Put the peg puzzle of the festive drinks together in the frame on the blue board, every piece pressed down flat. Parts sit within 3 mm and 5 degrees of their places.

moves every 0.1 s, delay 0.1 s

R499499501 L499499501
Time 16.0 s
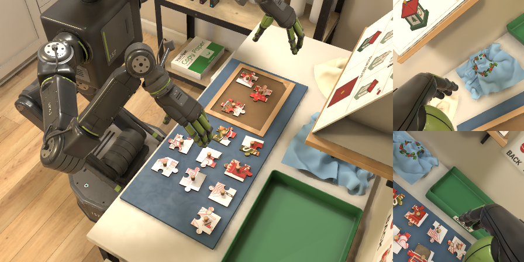C550 R496693415500600500590500456096t515488623i521606624m504606625r487607622l472604602e423694397 L558681482501600500410501544096t515512623i521394624m504394625r487393622l472396602e525663563

hold
L498500499498500501500
R500498502 L496501496495500503500
L493502493493500505500e501501502
L490503489490500507500e501500503
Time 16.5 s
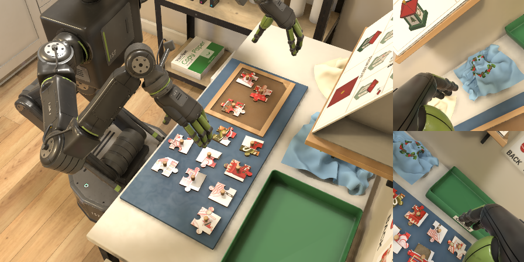C550 R496693415500600500590500456096t515488623i521606624m504606625r487607622l472604602e423694397 L556681480497600495410500544096t515512623i521394624m504394625r487393622l472396602e525664564

L487502485487500510500e501502504
L484503483485500513500e502504504
L481501480483499516500e502505505
L478498478480498519500e503507506
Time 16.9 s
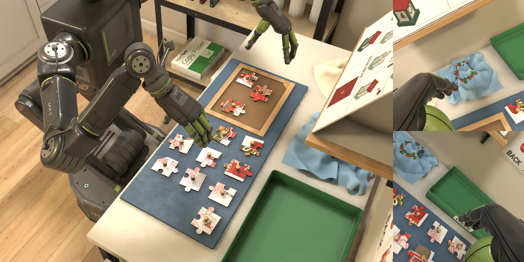C550 R496693415500600500590500456096t515488623i521606624m504606625r487607622l472604602e423694397 L550683472481595476411493544096t515512623i521394624m504394625r487393622l472396602e526665566

L475494478478496523500e503506507
L473489479477495527500e503507508
L473485479477494531500e502506508
R499499501 L476479481476492536500e503508508
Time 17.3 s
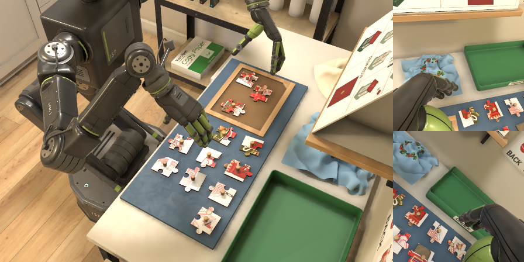C550 R496693415500600500590500456096t515488623i521606624m504606625r487607622l472604602e423694397 L537679461452570447414474544096t515512623i521394624m504394625r487393622l472396602e527668569

L479472484475490540500e503509511
L485467488476489545500e503510511
L494464493477488549500e502509512
L503462498477488552500e502508512
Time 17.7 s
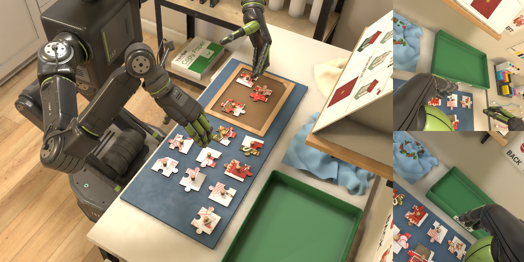C550 R496693415500600500590500456096t515488623i521606624m504606625r487607622l472604602e422694397 L529665453436509423435441547096t515512623i521394624m504394625r487393622l472396602e528671574

L513462505478487555500e502509513
L523464511480487556500e501508515
L529467517481488556500e500505515
L533471523482489555500e499503517
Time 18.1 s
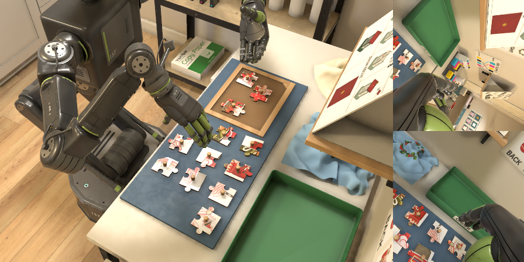C550 R496693415500600500590500456096t515488623i521606624m504606625r487607622l472604602e422694397 L538646455474444422484422561096t515512623i521394624m504394625r487393622l472396602e528674580

L536478528482490554500e498502519
L538487531483490553500
L539497533484490554500
L537507534485490554500
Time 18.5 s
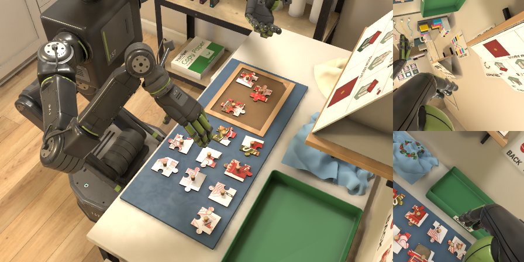C550 R496693415500600500590500456096t515488623i521606624m504606625r487607622l472604602e422694397 L557638467541432439530447580096t515512623i521394624m504394625r487393622l472396602e527674589

L533518535486489553500
L529527535486488552500
L523536534487488551500
L517542533489487550500
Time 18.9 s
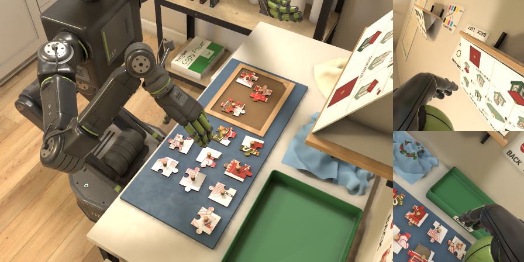C550 R496693415500600500590500456096t515488623i521606624m504606625r487607622l472604602e422694397 L572647481585468459540490591096t515512623i521394624m504394625r487393622l472396602e525673595

L510545532490487549500
L502546530491486547500
L495547529492486544500
L489545528493486542500
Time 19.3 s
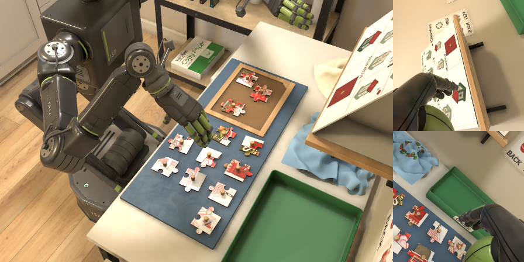C550 R496693415500600500590500456096t515488623i521606624m504606625r487607622l472604602e422694397 L577672497589540479510529595096t515512623i521394624m504394625r487393622l472396602e523675604

L483542526495486540500e495501511
L479537524497487537500e495500510
L476533522498487533500e495500510
L475528520499488530500
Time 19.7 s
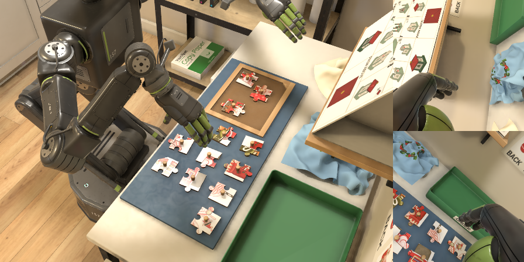C550 R496693415500600500590500456096t515488623i521606624m504606625r487607622l472604602e423694397 L570690507561579489476531592096t515512623i521394624m504394625r487393622l472396602e521676608

L475523518500489527500
L475520516500491524500
L477516515501492521500
L480512513502493517500
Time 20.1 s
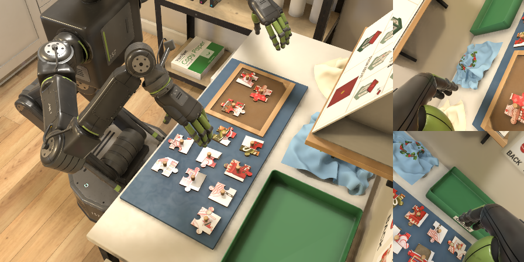C550 R496693415500600500590500456096t515488623i521606624m504606625r487607622l472604602e423694397 L556704516521598496449514585096t515512623i521394624m504394625r487393622l472396602e519677612

L482508510502494514500
L486506507501496511500
L490504505501497507500
L494502504501498504500
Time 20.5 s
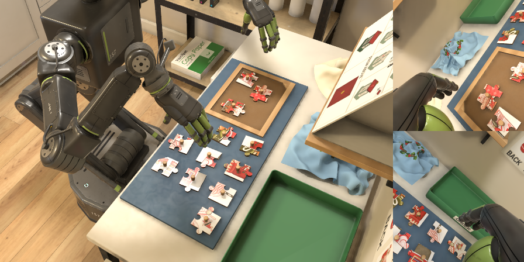C550 R496693415500600500590500456096t515488623i521606624m504606625r487607622l472604602e423694397 L549708520502600499441502581096t515512623i521394624m504394625r487393622l472396602e518678613

hold
hold
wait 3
L499498500
hold
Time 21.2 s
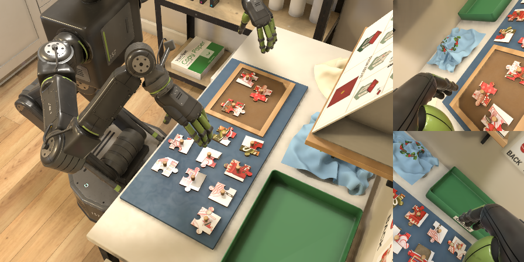C550 R496693415500600500590500456096t515488623i521606624m504606625r487607622l472604602e423694397 L548708521500600500440500580096t515512623i521394624m504394625r487393622l472396602e518678613

hold
hold
B501496499
B505486495
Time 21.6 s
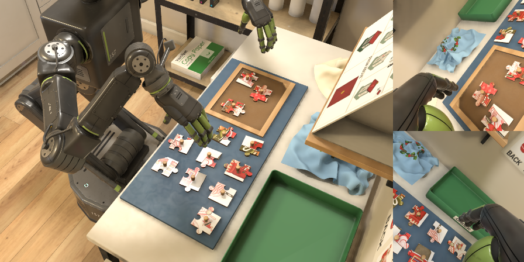C550 R496693415500600500590500456096t515488623i521606624m504606625r487607622l472604602e422694397 L548708521500600500440500580096t515512623i521394624m504394625r487393622l472396602e518678613

B509471490
B513458486
B516450483
B517447482
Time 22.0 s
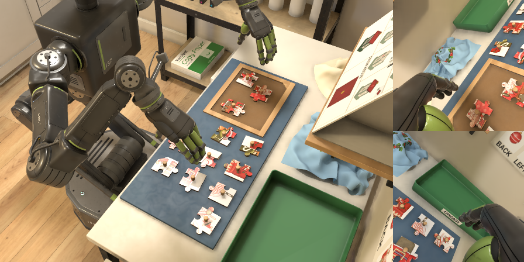C550 R488693394500600500588500452096t515488623i521606624m504606625r487607622l472604602e414694380 L545708498500600500444500583096t515512623i521394624m504394625r487393622l472396602e519678591

L500499502 B515450483
B513458486
B509470490
B504485495
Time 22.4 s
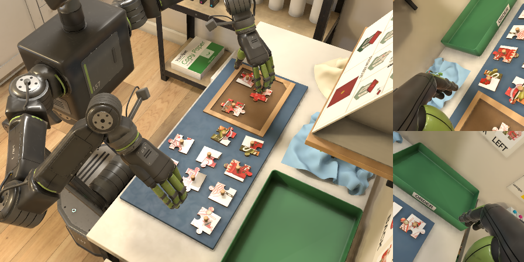C550 R479694371501600501586500449096t515488623i521606624m504606625r487607622l472604602e405694361 L540708473500600501447500585096t515512623i521394624m504394625r487393622l472396602e518678568

hold
hold
hold
hold
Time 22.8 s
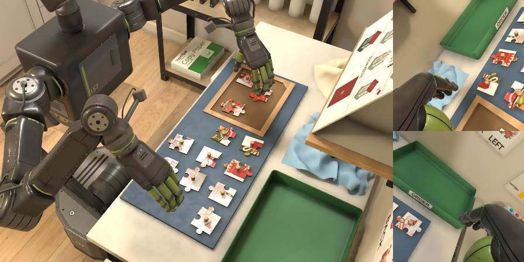C550 R479693373500600499586499449096t515488623i521606624m504606625r487607622l472604602e405694360 L540708474500600500447500585096t515512623i521394624m504394625r487393622l472396602e518678568

hold
hold
hold
L499499502
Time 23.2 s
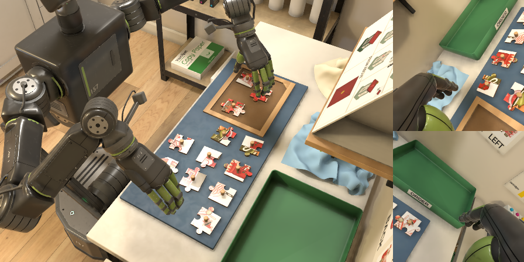C550 R479693371500600500586500448096t515488623i521606624m504606625r487607622l472604602e405694360 L540708472500600500447500585096t515512623i521394624m504394625r487393622l472396602e518678567

hold
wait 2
Li501500500r500513502l500503502
Li502500500m501500500r500540494l502524507
Lm502500500r502562468l506556494
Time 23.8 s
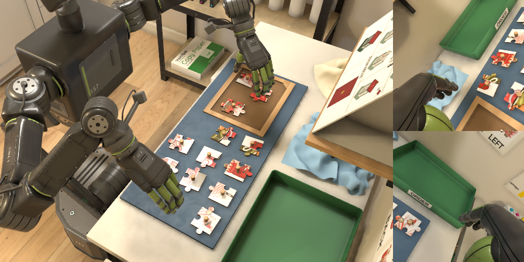C550 R479693371500600500586500448096t515488623i521606624m504606625r487607622l472604602e405694360 L540708472500600500447500585096t515512623i522394624m504394625r487400623l472397603e518678567

Li502500500m502500500r503552450l507562465
Lr502526453l505540454
Lr501505473l502511463
Ll500500487
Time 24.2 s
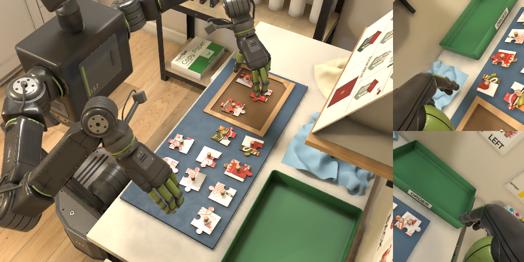C550 R479693371500600500586500448096t515488623i521606624m504606625r487607622l472604602e405694360 L540708473500600500447500585096t515512623i524395624m506394625r490460572l479463569e518678567

Lt500498501i500503501m500502500r500500496l500499494
R498499500 Lt500488501i500515501m500512500
R497499498e495498499 L500499501r500500499
R492499492e483494497 L502500504t500486501i500511500m500512500
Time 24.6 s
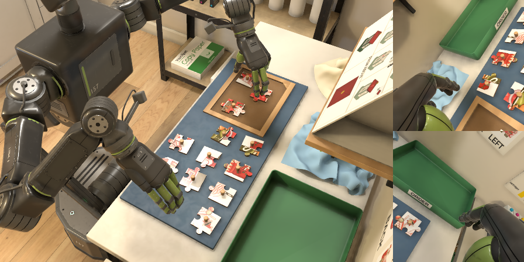C550 R479693371500600500586500448096t515488623i521606624m504606625r487607622l472604602e404694360 L540708473500600500447500585096t515509624i524399626m506397625r490460566l478461560e518678567

R486499485e473491496 L504500507t500488500i500510500m500512500
R478499477e466493497 L506502511t500487500i500511500m500512500
R471499469e461497499 L508505513t500488500i500511500m500512500
R467499464 L509508515t500489500i500511500m500512500
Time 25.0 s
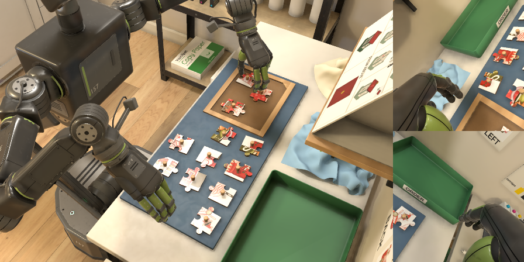C550 R472693363500600500586500449096t515488623i521606624m504606625r487607622l472604602e390691359 L543709476500600500447500585059t515490624i524418626m506415625r490460566l478461559e517679570

R466499462 L510510516t500490500i500512500m500512500
R466499463 L511511517t500491500i500508500m500512500
R468498465 L511513517t500491500i500506500m500505500
R473498470 L511515517t500497500i500503500m500504500
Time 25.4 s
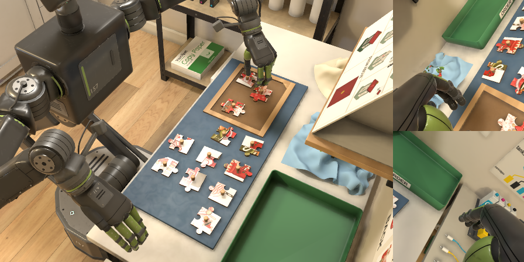C550 R459693349500600500586500449096t515488623i521606624m504606625r487607622l472604602e377691361 L547713482500600500447500585036t515480625i524430626m506428625r490460566l478461559e515682574

R478499477 L512516517t500497500
R486499486 L512517517t500498499i500503499m500503499r500500499
R493499493 L511519517t500498500i500501500m500501500r500500501
R497499497 L511519517
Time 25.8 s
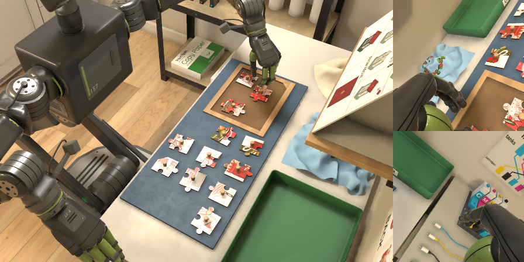C550 R449693338501600500586499449096t515488623i521606624m504606625r487607622l472604602e369691363 L553721490500600500447500585026t515474624i524433625m506433625r490460565l478461559e512686580

R499499500 L510519516i500499500r500500501
L508517513
L507514510
L504509507
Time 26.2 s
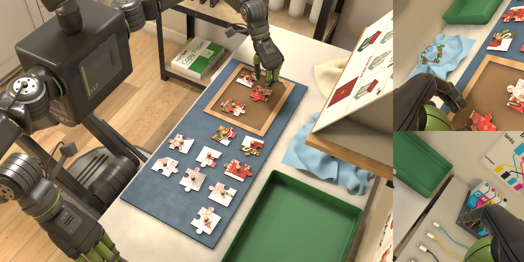C550 R448693338500600500586500448096t515488623i521606624m504606625r487607622l472604602e369691363 L557728495500600500447500585026t515474625i524433625m506432625r490460566l478461559e510688583

L502504504
hold
hold
hold
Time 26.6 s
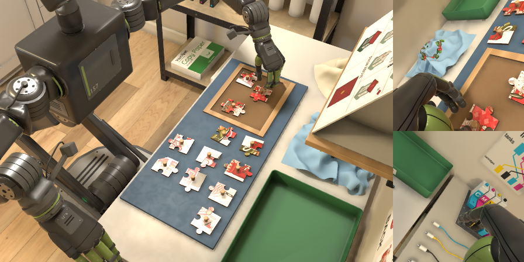C550 R448693338500600500586500449096t515488623i521606624m504606625r487607622l472604602e369691363 L558731497500600500447500585026t515474625i524433625m506432625r490460566l478461559e509689584

hold
hold
R499498501
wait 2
R500499501 L500504502
L499509504
